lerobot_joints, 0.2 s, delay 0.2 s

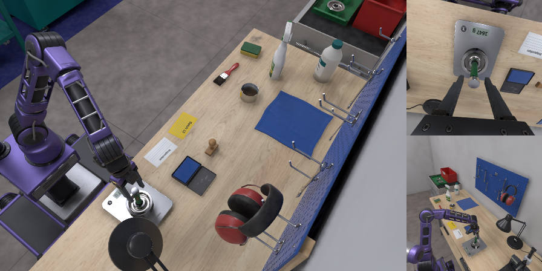R joints 22 27 -79 110 36 56 -30, 61 -464 152, 2 -21 -98, 100 8 0, 50. Torso joints 103. Camera -181 -866 1174, 46 28 -84, 57 -82 3
{"j1.pos": 22.2, "j2.pos": 27.4, "j3.pos": -78.7, "j4.pos": 110.5, "j5.pos": 35.8, "j6.pos": 56.2, "j7.pos": -30.0, "grip.pos": 62, "t1.pos": 102.8}

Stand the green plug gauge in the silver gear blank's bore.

{"j1.pos": 20.5, "j2.pos": 26.4, "j3.pos": -80.5, "j4.pos": 109.6, "j5.pos": 34.2, "j6.pos": 57.7, "j7.pos": -28.8, "grip.pos": 62, "t1.pos": 102.9}
